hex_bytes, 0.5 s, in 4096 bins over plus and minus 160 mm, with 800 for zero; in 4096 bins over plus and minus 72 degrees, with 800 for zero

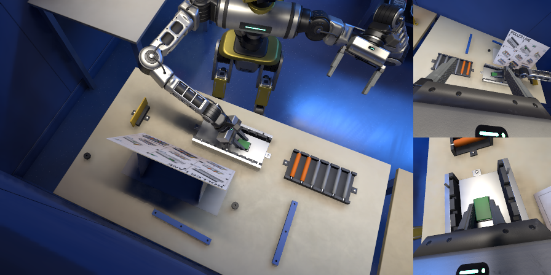R 161 1102 449, 65 70 -30, -41 -1 -91, 33. L 440 740 507, -44 56 -71, -89 -16 42, 110. Base. Camera 1979, 1 92 40, 100 -1 0

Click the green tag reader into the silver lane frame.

7BB7FD852800800800CAA800800800800800800000800800800
